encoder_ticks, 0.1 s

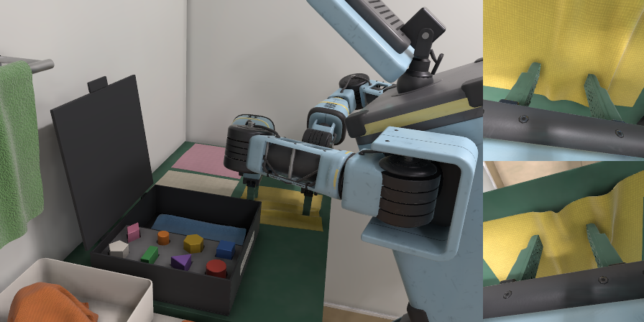R joints 116 37 -110 129 -105 74 -103, 354 -132 13, 1 1 -100, -31 95 0, 59. L joints 114 -6 -104 66 92 -76 90, 512 -84 13, 0 0 -100, -32 95 0, 59. Torso joints 394. Base. Camera -6 925 629, 45 -80 -40, -86 -51 6
3373,2469,796,3521,856,2895,871,59,3340,1981,865,2797,3092,1180,3077,59,394,0,0,2048

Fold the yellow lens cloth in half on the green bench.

3371,2473,794,3521,854,2893,869,60,3339,1977,865,2791,3093,1179,3075,60,394,0,0,2048
